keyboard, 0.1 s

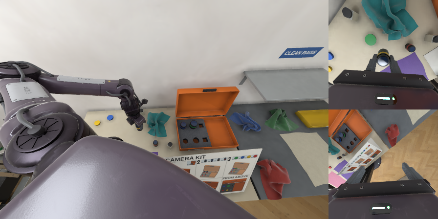R 463 197 25, 0 100 0, 85 0 -52, 110. L -156 601 311, 0 100 0, 75 0 -66, 35. Base. Head 32 54. Camera 734, 0 81 58, 100 0 0

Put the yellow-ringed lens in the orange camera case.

L> d20 s2 x8
